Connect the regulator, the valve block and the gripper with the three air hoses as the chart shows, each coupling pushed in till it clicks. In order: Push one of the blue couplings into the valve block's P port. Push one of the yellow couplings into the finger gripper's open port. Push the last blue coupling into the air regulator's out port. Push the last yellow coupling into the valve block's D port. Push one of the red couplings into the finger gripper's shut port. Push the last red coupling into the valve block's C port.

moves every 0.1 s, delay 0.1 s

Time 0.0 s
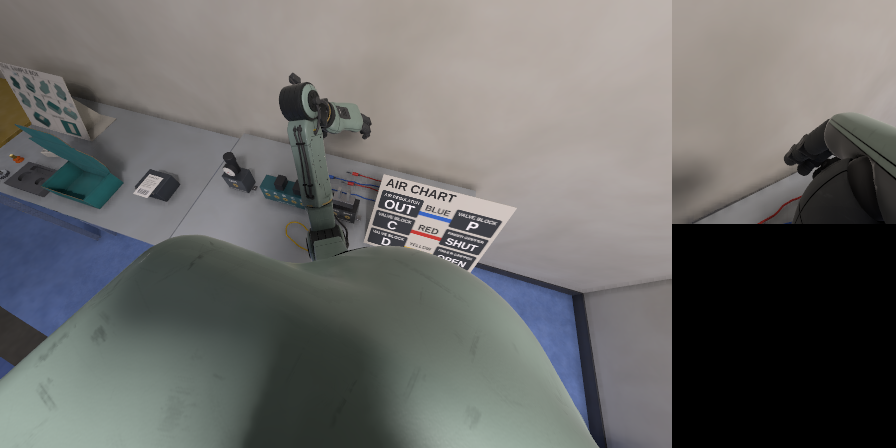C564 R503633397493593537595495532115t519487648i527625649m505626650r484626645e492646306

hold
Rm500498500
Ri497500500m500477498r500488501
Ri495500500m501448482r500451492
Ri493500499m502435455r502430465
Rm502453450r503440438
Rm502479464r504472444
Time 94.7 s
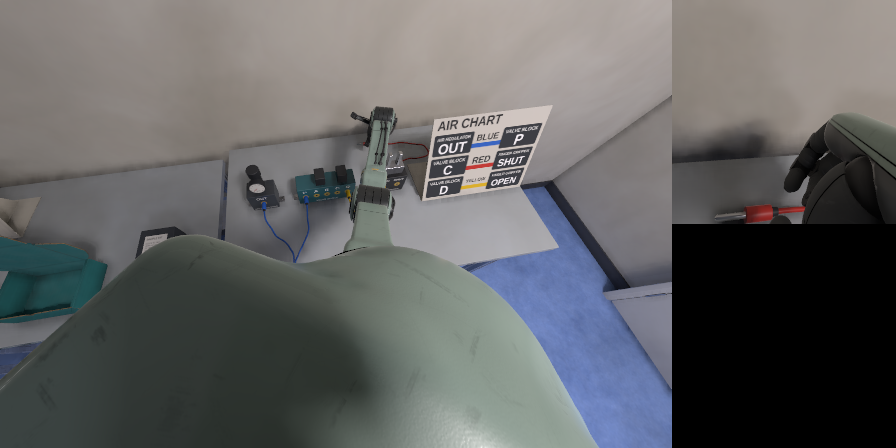C564 R536687444482598510548500588014t522533629i523580630m508552589r487548580e521627325

R495522503
R497516502
R498508501
R499503500
hold
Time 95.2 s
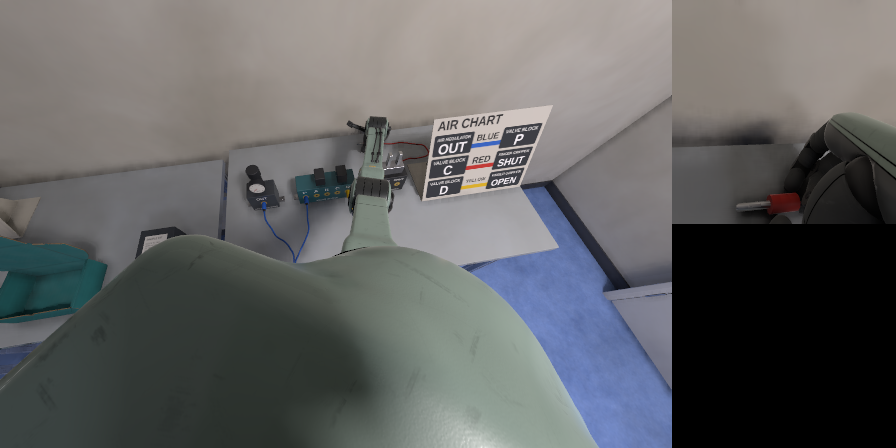C564 R534696446482598510548500588014t522533628i523580630m508552589r487548580e520624328

Rt500501500i500499500
Rt500505500i500495500
hold
Ri500495500
Ri501495500
hold
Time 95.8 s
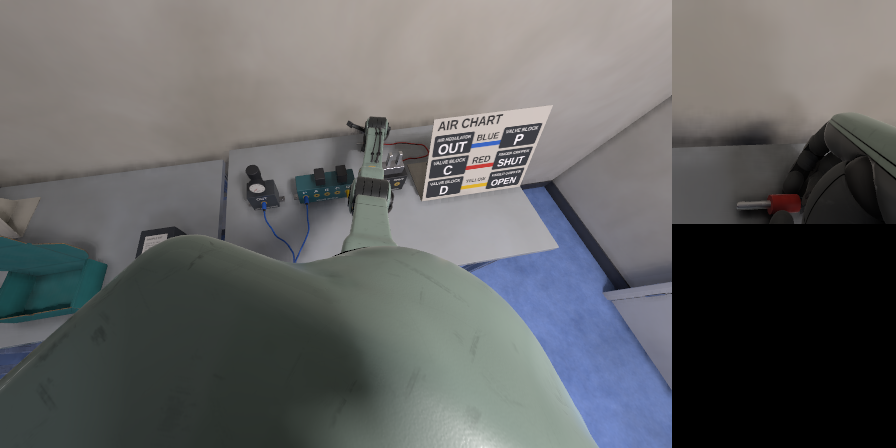C564 R534696446482598510548500588006t522538628i524574630m508552589r487548580e520624328

Rt500499499i500498499
Rt501506497i501494496m500500498r500500497
Rt501512495i502489494m500500496r500500496
Rt502514494i503487493
Rt501514494i502487494m500500496r500500497
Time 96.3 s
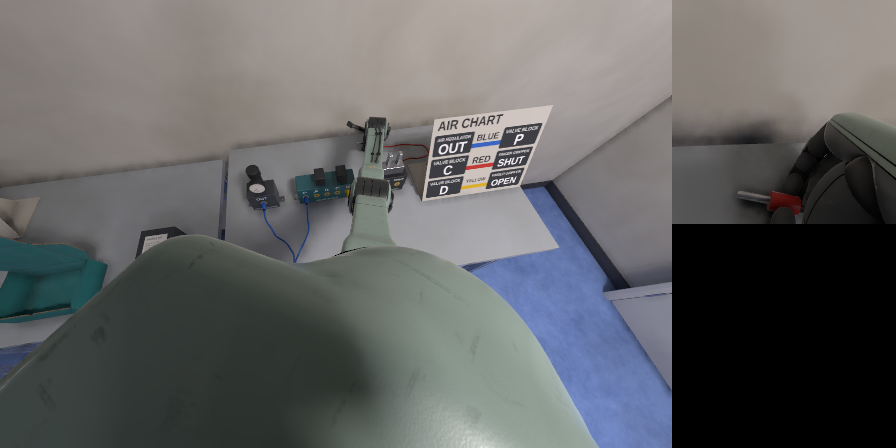C564 R534696445482598510548500588002t523540627i525570628m508552586r487549576e520624328

Rt501510496i501491497m500500496r500500497
Rt500506498i500495499r500500497
Rt501505498m500500496r500501497
Rt500505498m500500496r500501497
Rr500501497
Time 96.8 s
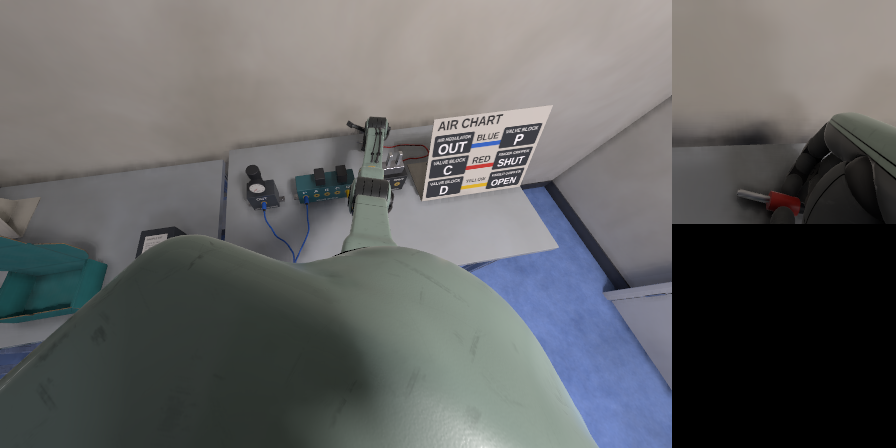C564 R534696446482598510548500588002t523540627i524570630m508552580r487549571e520624328

Rm500501497r500501497
Rt500506498r500501497
R500499500t500505498m500501498r500501498
R499490500m500501499r500502499
R499478500500500499500t500507498i501493498
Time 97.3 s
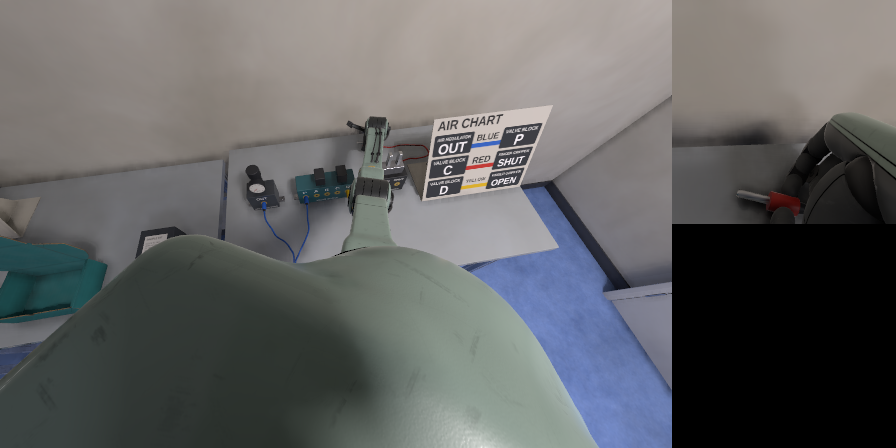C564 R534695445482598510548500588003t523540628i524570630m508554576r487551568e520624327

R501464500500500500500t501508497
R503456499502501503500i501492497
R505449497504502506500t501510496i502490495
R508444494506502509500t501512495i502489494
R510439494508503511500t501513494i502487493
